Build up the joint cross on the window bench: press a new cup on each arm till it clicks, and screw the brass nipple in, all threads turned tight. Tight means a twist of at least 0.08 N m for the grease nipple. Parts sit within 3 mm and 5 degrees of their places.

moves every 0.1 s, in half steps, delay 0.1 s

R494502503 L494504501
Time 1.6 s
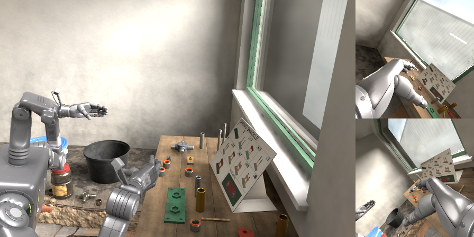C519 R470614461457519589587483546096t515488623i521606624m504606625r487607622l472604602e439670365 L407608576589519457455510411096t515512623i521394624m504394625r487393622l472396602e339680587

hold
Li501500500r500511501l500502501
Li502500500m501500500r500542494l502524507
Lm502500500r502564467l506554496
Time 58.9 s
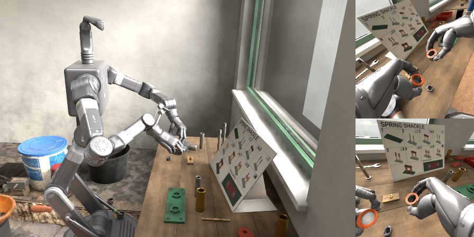C519 R504655581529587541583498445034t515521624i523570625m506571625r490542556l478542551e425626509 L501657612482593469416502554034t515478624i524429625m506428625r490457556l478459551e452613711

R555456549475470510500e587482546 L522492568534484481500
R553458549475470510500 L522496566534484481500
R555458549473470509500 L522500566535484483500
R553458551472470507500 L522502564535484483500
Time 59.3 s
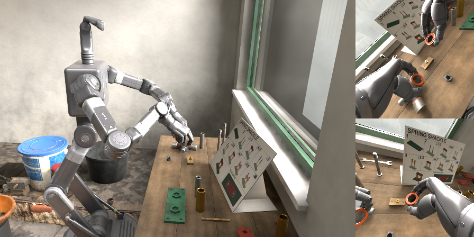C519 R514647590514595529593497463034t515521624i523570625m506571625r490542556l478542551e442624518 L505656626498600491410503544034t516478624i524429625m506428625r490457556l478459551e452608715

R553458551472470505500 L522504566535484485500
R553458551472472505500 L520506564537482485500
R551460551472472503500 L522506564537482485500
R551460551472472503500 L520508564537484487500e513480489
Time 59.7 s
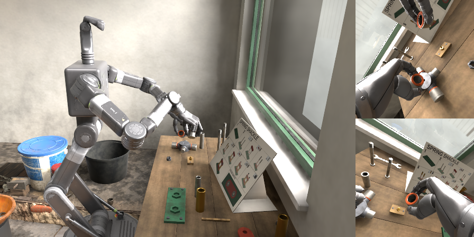C519 R524639599506599512599496484034t515521624i523570625m506571625r490542556l478542551e457618531 L510656640509598516406503534034t516478624i524429625m506429625r490457556l478459551e453605716

R546462546474474500500 L522510564537484489500e513482487
R538468539480478498500 L522512564537482489500e514484483
R523480526486484497500 L522516562537482489500
R511492513 L522518562537482491500
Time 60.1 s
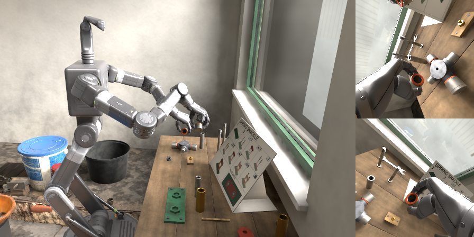C519 R533632607505600497600495501034t515521624i523570625m506571625r490542556l478542551e467609542 L515658654514590541403504523034t516478624i524429625m506429625r490457556l478459551e455603714

L519526548533486493500
L513542527524490496500
L505542506512494497500
L500528500
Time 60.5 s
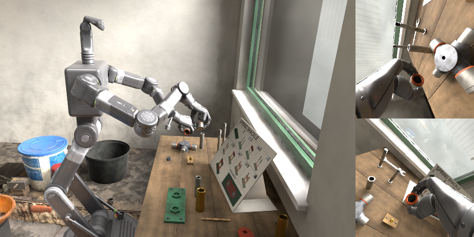C519 R534631607505600495600495503034t515521624i523570625m506571625r490542556l478542551e468608544 L518664662513580559401505515034t516478624i524429625m506429625r490457556l478459551e457604709

L500512500502500500500
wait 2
R498500502 L498500502
Lt500477494i498512497l500499500
hold
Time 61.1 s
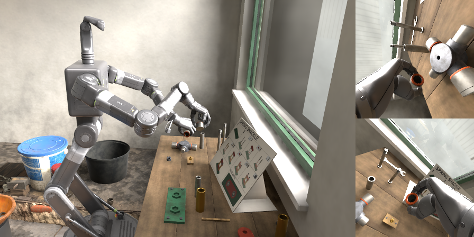C519 R533631608506600495600495503034t515521624i523570625m506571625r490542556l478542551e468608544 L518666662513579560401505515034t516478624i524429625m506429625r490457556l478459551e457606706

hold
R498500502
L498500502
hold
R498500502
hold
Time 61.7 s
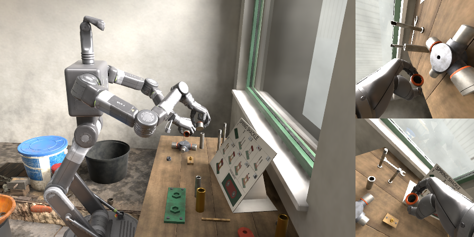C519 R533631608506600495600495503034t515521624i523570625m506571625r490542556l478542551e468608544 L518666662513579560401505515034t515478624i523429625m506429625r490457556l478458551e457606707

hold
L498520496504500498500
L497538492506500497500
L495552488508500497500
L497546486508500497500e503516466
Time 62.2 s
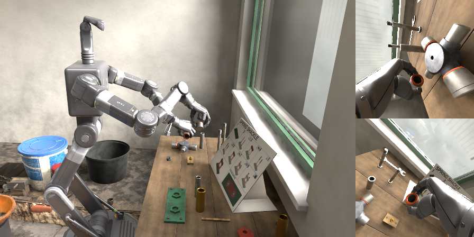C519 R533631608506600495600495503034t515521624i523570625m506571625r490542556l478542551e468608544 L518671661513577562401505515034t515478624i523429625m506428625r490457556l478458551e457608705

L495534484
L496518482504500500500
L496508482
L497504484500500500500
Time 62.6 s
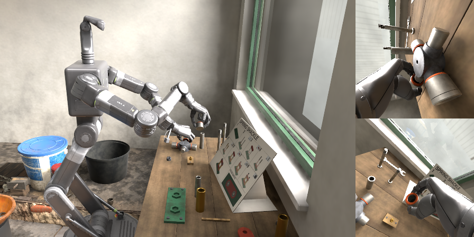C519 R533631607506600495600495503034t515521624i523570625m506571625r490542556l478542551e468608544 L517676658514574565401505515034t515478624i523429625m506428625r490457556l478458551e457612699

L496502482
L496502478
L496500476
L496500478
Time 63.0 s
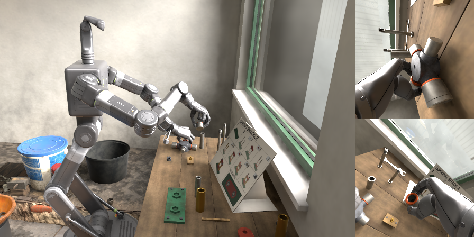C519 R533631608506600495600495503034t515521624i523570625m506571625r490542556l478542551e468608544 L517676654514575565401505515034t515478624i523429625m506428625r490457556l478458551e457613695

L497500488
hold
hold
Rt501523494i499488497m501489497r500501499 L500502500t501483496i499509498m500508497
Lt500494499i500503499m500503499
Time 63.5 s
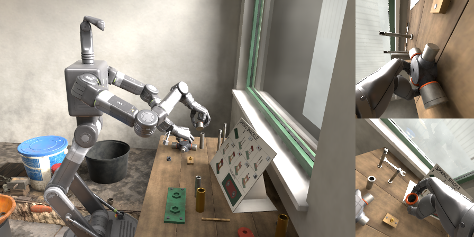C519 R533631608506600495600495503034t515521624i523570625m506571625r490542556l478542551e468608544 L516676651514575565401505515034t515478624i523429625m506428625r490457556l478458551e457613693

Lt500501500i500499500m500499500
Lt500501500i500499500m500499500
Lt500501500i500498500m500498500
Lt500502500i500498500m500498500
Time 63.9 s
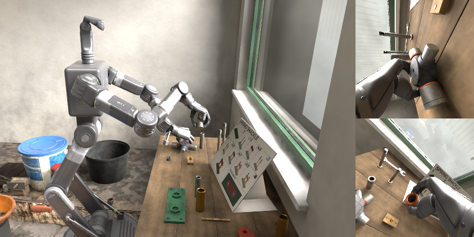C519 R533631608506600495600495503034t514521624i524570625m507571626r490543556l478542551e468608544 L516676651514575565401505515038t515480624i524427625m507427625r490457556l478458551e457613693

Lt500505500i500494500m500495500r500501501l500501501
Lt500506500m500495500r500500503l500500503
Rt503523494 Lt500504500r500501504l500501504
Lr500500505l502503504
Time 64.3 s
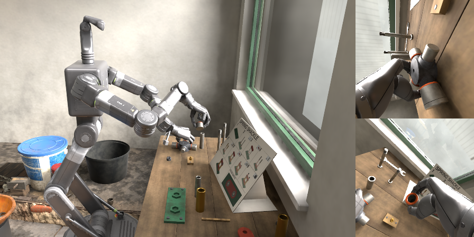C519 R533631607506600495600495503034t514521624i524570625m507571626r490543556l478542551e468608544 L516676651514575565401506515048t515485624i524422625m507422625r490458558l478459553e457613693

L498498504r500502506l501502505
L499474508496500500500r500500504l500500503
L501452514492502499500r500500502l500500503
L505456530480504498500r500500502e500468562
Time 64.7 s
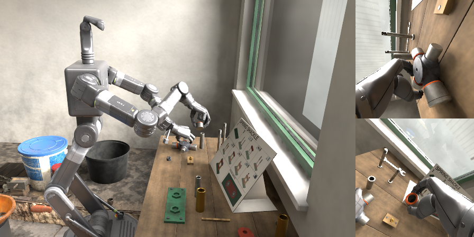C519 R533631607506600495600495503034t515521624i524570625m507571626r490543556l478542551e468608544 L516673652514576564401506515049t515486624i524421625m507421625r490459564l478460558e457612694

R498502502498500502500 L504478544468506497500r500501502e486474586
R488512505491502507500 L503492554459506496500r500501501
R479528510481506510500 L505498556457508496500t500497500i500503500m500503500r500501501
R467544513473508515500 L505502556459508496500t500495500i500505500m500505500
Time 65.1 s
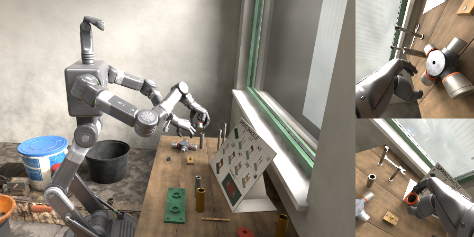C519 R532632608503600491600498503034t515521624i524570625m507571626r490543556l478542551e469608545 L517668659518587545402512517049t515486624i524421625m507421625r490459565l478461559e455608710

R459556514467510515500 L505504556459508496500t500495500i500505500
R455562512463510511500 L505504554459510496500t500495500i500505500m500505500
R451566515461510508500e506508548 L505504556457512496500t500496500i500505500m500505500
R449566515460510502500e502510548 L505506554458512498500t500496500i500505500m500505500
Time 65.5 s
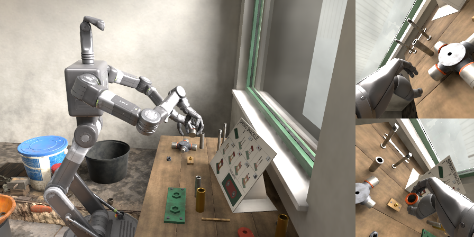C519 R523643609493595470600506495034t515521624i524570625m507571626r490543556l478542551e470610553 L519669669523596518404519519038t515480624i524427625m507427625r490460566l478461559e444607728

R449566515460510498500 L505506556460512498500t500496500i500505500m500505500
R451568515461510492500 L507506554460514498500t500496500i500505500m500505500
R457570516465508487500e499512552 L507506554461514496500t500496500i500505500m500505500
R472566519475506490500t503523494m499489496e500504546 L506504546466512497500t500496500i500505500m500505500
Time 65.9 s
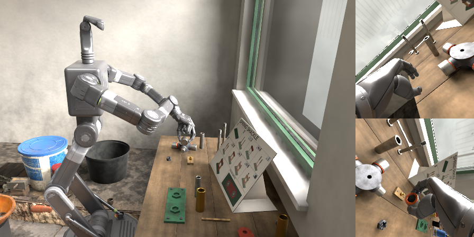C519 R513656611493584446599501487034t516521624i524570625m507571626r490543556l478542551e470614563 L520670678525596489406526521027t515476624i524433625m507433625r490460566l478461559e432606740

R486558519485504493500e498506540 L503506536474510498500t500495500i500505500m500505500
R495540514 L504502520484506499500t500495500i500505500m500505500
R499522508 L503504510t500495500i500505500m500505500
R502506504500500500500 Lt500495500i500505500m500505500
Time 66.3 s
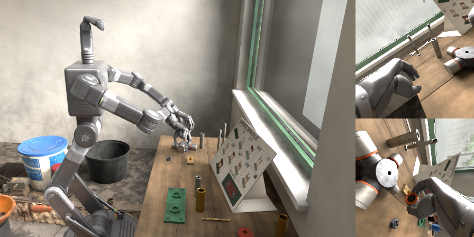C519 R510665613495579438599495485034t517521624i524570625m507570625r490543556l478542551e469616571 L520670683525593473407531522016t515470625i524439625m507439625r490460566l478461559e428603744

Lt500495500i500505500m500505500
Lt500495500i500506500m500505500
Lt500495500i500506500m500505500
Lt500495500i500505500m500505500
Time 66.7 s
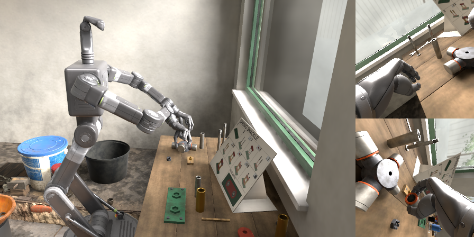C519 R510666613495579438599495485034t517521624i524570625m507570625r490543556l478542551e469616572 L520670684525593473407531522004t516465625i524446626m507445625r490460566l478461559e428603744

R500502502 Lt499495500
Lt499495500
L502504500t500497499i499502499m500502499
Lt501491497i499505498m499504498r500500498l501500499
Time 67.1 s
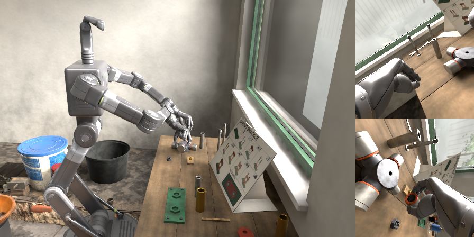C519 R510666613495579438599495485034t517521624i524570625m507570625r490543556l478542551e468616572 L520670683525593473407531522000t515460625i524449626m507449626r490460566l478461559e428603744

Rt500523494m499490497 Lt502485494i498507497m499507496r500500497l501500497
Lt501490496i499505498m499505497
Lt500497499i499501499m500502499r500500497
Lr500500497l500500498
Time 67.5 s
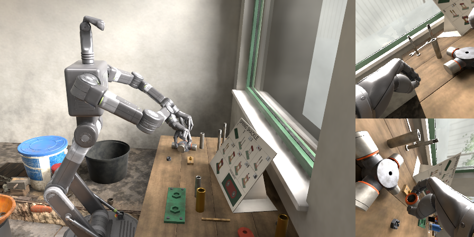C519 R510666613495579438599495485034t516521624i524570625m507570626r490543556l478542551e468616572 L520670683525593473407531522000t515458624i524450625m506451625r490460563l479461557e428603744

R503512506 Ll500499498
R505528512498498500500 Lr500499498
R505542516
R506548518496498500500
